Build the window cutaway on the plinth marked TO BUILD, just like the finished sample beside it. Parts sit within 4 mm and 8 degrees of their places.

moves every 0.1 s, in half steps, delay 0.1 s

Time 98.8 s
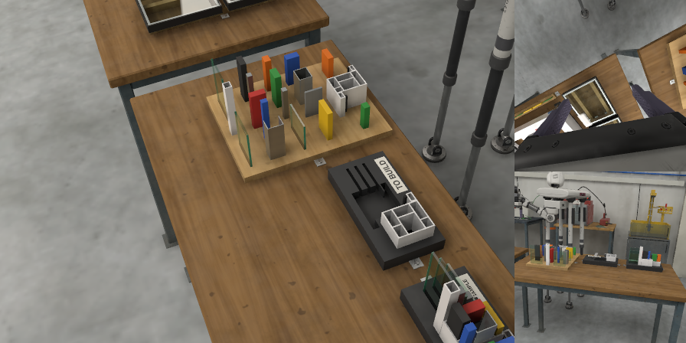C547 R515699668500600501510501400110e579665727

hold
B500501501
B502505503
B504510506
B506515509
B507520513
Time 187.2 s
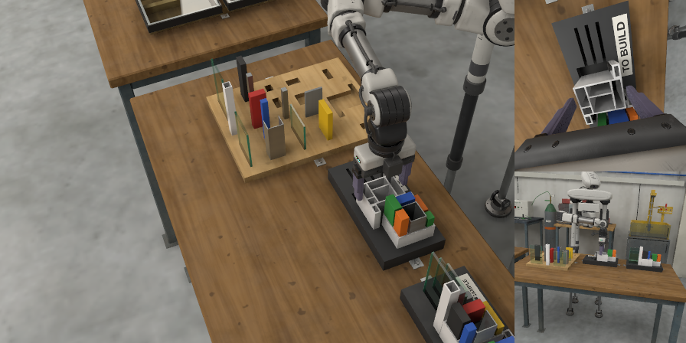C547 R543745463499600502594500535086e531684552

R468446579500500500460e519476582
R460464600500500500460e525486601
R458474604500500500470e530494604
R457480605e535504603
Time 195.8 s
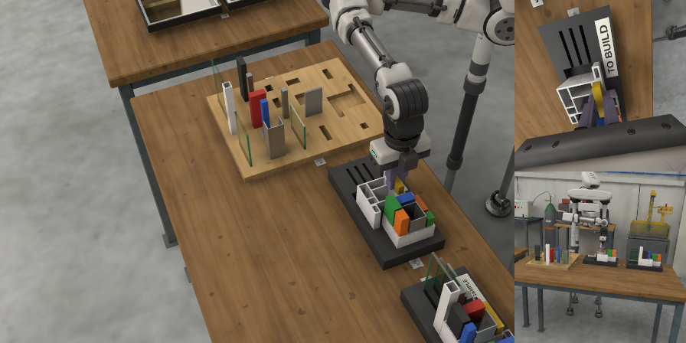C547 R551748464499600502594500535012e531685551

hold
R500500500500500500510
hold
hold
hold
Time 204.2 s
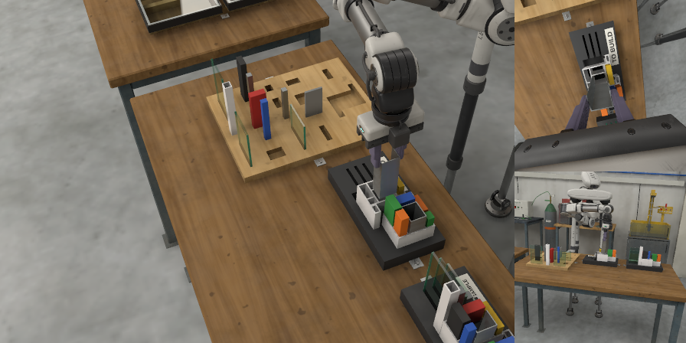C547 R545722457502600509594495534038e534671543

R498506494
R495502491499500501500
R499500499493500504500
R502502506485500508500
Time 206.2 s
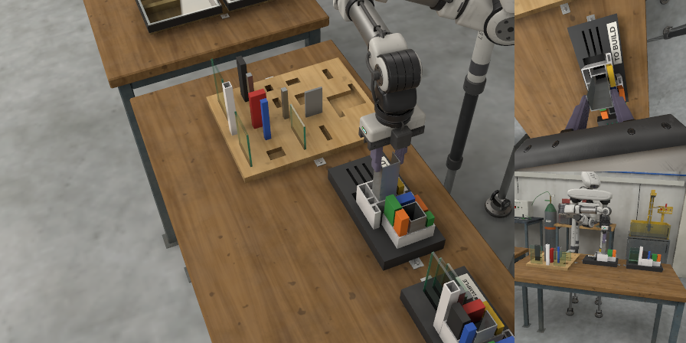C547 R545727458499600502594500535038e533673547

R500544503e494520505
R500546503e494520505
R501546501499500499500e494520502
R501542499
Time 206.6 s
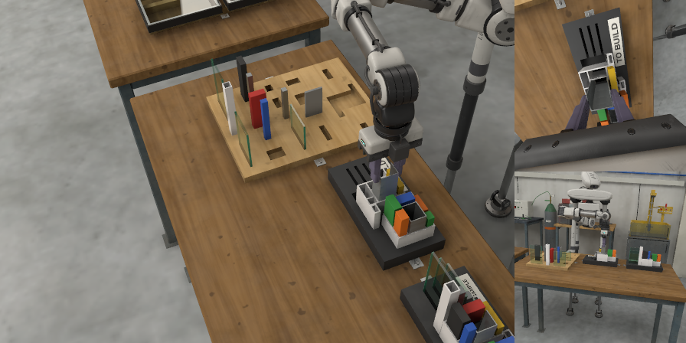C547 R545737459499600501594500535038e532678548

R500534500
R500524500
R500512500
hold
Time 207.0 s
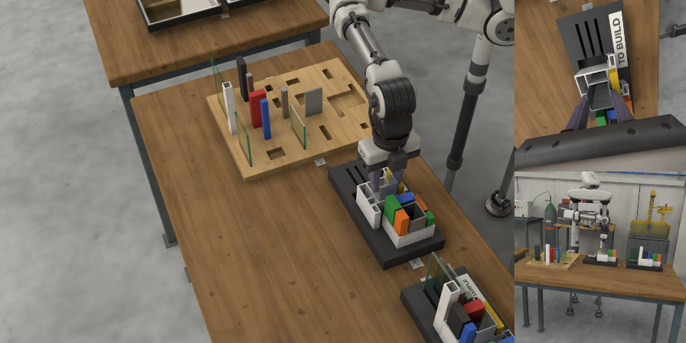C547 R545742459499600501594500535039e531680548

hold
R500502500500500500510
hold
hold
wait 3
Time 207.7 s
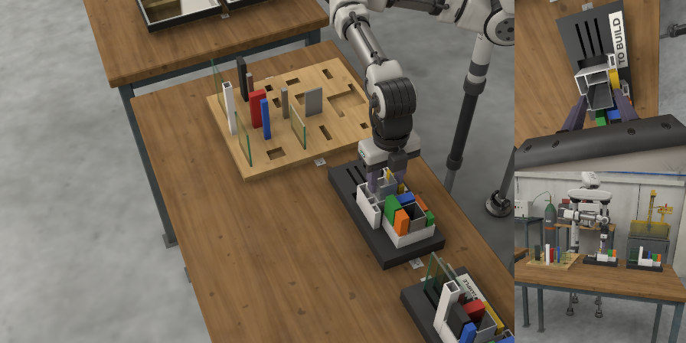C547 R545742459499600501594500535048e531680548

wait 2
R500490500
R500476500500500500505
R494452505
R486438518e510470520
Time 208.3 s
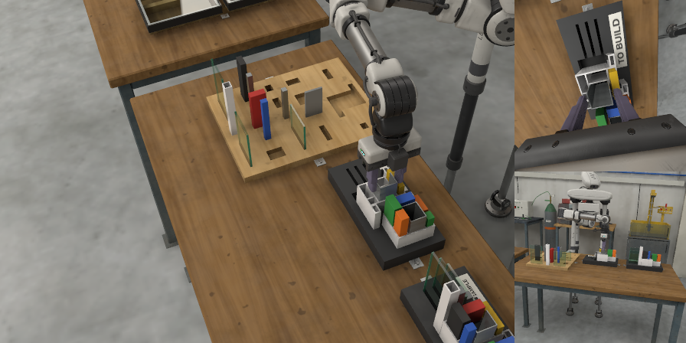C547 R545737459499600501594500535049e532679548

R462438542e513472545
R442454564e514482567
R428474579e514500579
R425490582e514510579
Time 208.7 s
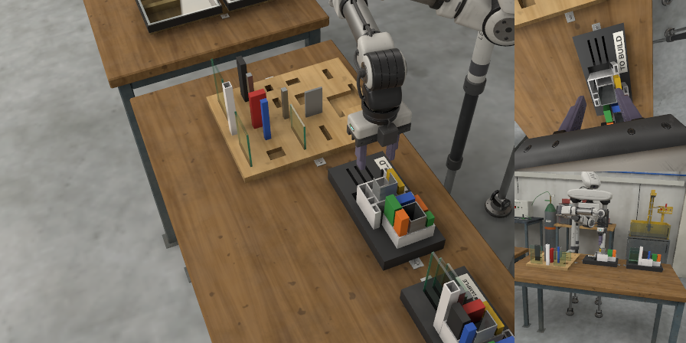C547 R535728470500600501594500535053e535675560

R424498583e515514575
R424500583e518512572
R425500585e520512565
R425500585e520512559
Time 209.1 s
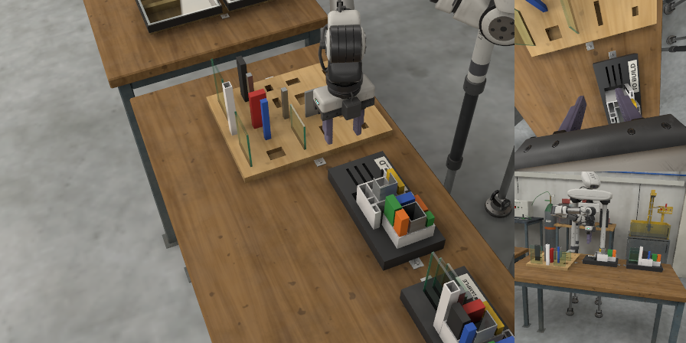C547 R522727485500600501594500535053e538678575

R424500583e521512554
R424500583e520510547
R425500585501500501500e519512542
R425498585e517512538
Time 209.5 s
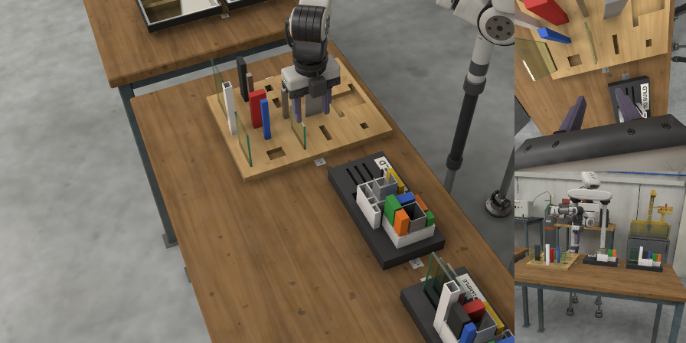C547 R505727504500600501594499535053e542680585

R424500583e516512534
R424502583e513506523
R425506585
R428514582
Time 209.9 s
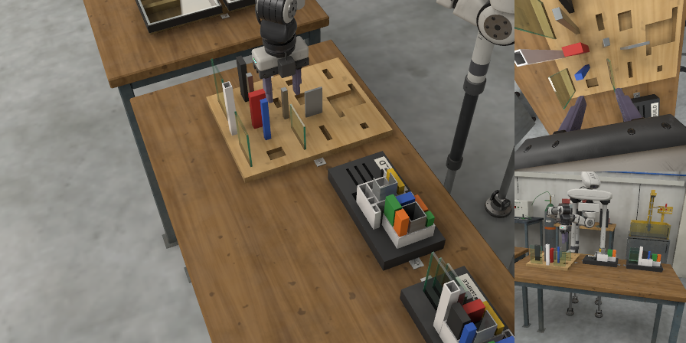C547 R491727518500600501594499535053e545682590

R440530569
R453544549e498522507
R473544527e498518504
R488532511e500512503
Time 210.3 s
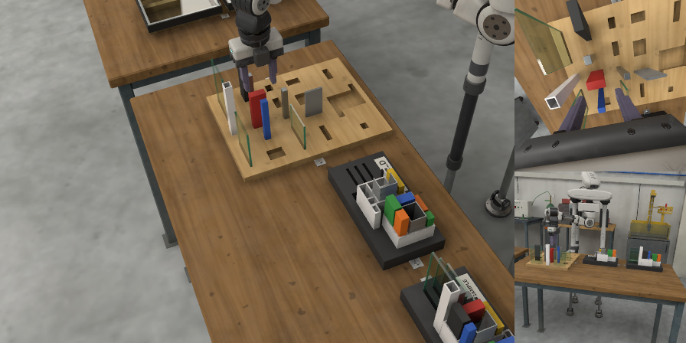C547 R479734531500600501594499535053e545687592

R500518503
hold
hold
hold
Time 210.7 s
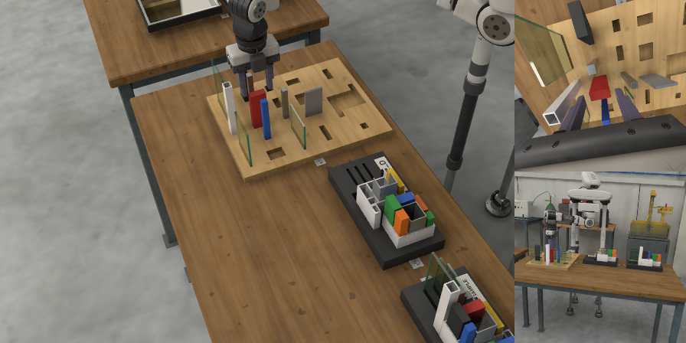C547 R479737532500600501594500535053e545688593

hold
R499506499
R499512499
R500522500
R500528500
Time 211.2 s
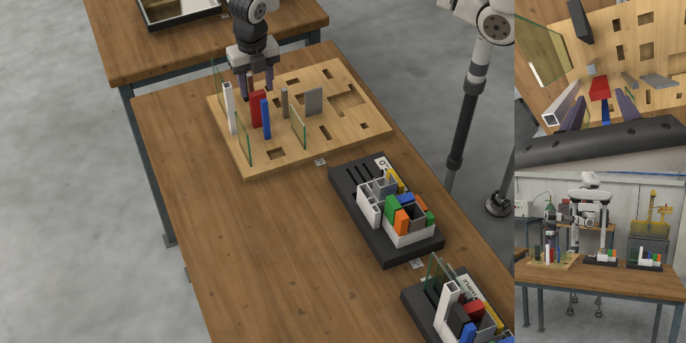C547 R479738531500600501594500535053e545690593

R500526500
R500518500
R500510500
hold
